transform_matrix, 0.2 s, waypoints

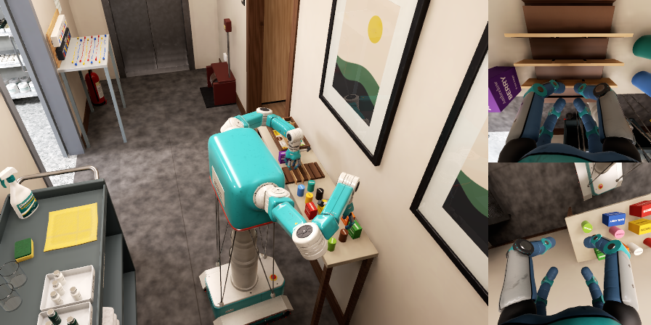R 263 -411 1130, 0 -1 -100, 91 41 0, 59, tips 0 -36 123, 36 0 123, 0 36 123, -36 0 123. L 351 170 928, 0 -1 -100, 62 -79 1, 23, tips 0 18 123, 18 0 123, 0 -18 123, -18 0 123. Base. Camera -431 -1201 2276, 26 72 -65, 94 -34 -1
right matrix: -0.409 0.912 0.004 0.263 0.912 0.409 -0.005 -0.411 -0.006 0.001 -1.000 1.130; gripper: 0.059; thumb: 0.000 -0.036 0.123; index: 0.036 0.000 0.123; middle: 0.000 0.036 0.123; ring: -0.036 0.000 0.123
left matrix: 0.787 0.617 0.004 0.351 0.617 -0.787 -0.011 0.170 -0.003 0.012 -1.000 0.928; gripper: 0.023; thumb: 0.000 0.018 0.123; index: 0.018 0.000 0.123; middle: 0.000 -0.018 0.123; ring: -0.018 0.000 0.123
base: 0.000 0.000 0.000

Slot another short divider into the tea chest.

right gripper: 0.060; thumb: 0.000 -0.036 0.122; index: 0.037 0.000 0.123; middle: 0.000 0.037 0.123; ring: -0.037 0.000 0.123
left matrix: 0.792 0.610 0.004 0.351 0.610 -0.792 -0.011 0.170 -0.004 0.011 -1.000 0.911
